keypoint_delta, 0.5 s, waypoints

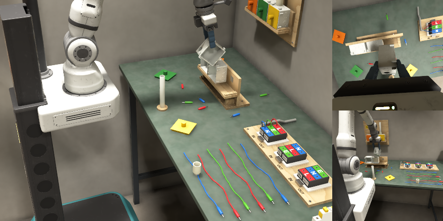R 170 751 1671, 19 98 2, 24 -3 -97, 48. Base. Camera 1015, 0 54 84, 100 0 0

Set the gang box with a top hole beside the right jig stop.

R494507455527484527427514556
